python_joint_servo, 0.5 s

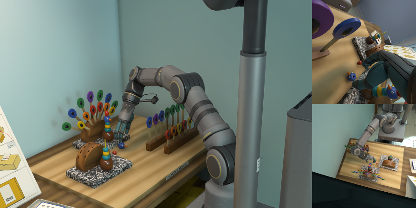R joints 26 48 2 57 33 93 -137, 535 -108 75, 20 6 -98, -26 97 0, 48, tips 12 9 104, 18 69 105, 4 69 105. Torso joints 473. Base. Camera -407 950 717, 56 -75 -35, -81 -59 -2
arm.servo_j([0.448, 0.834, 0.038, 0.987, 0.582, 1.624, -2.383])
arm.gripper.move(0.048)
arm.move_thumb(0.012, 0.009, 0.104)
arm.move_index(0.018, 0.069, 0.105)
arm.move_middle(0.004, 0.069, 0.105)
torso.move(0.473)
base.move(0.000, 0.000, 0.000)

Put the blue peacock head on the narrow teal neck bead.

arm.servo_j([0.442, 0.909, 0.044, 0.973, 0.578, 1.567, -2.410])
arm.gripper.move(0.034)
arm.move_thumb(0.013, 0.016, 0.104)
arm.move_index(0.018, 0.063, 0.105)
arm.move_middle(0.004, 0.064, 0.105)
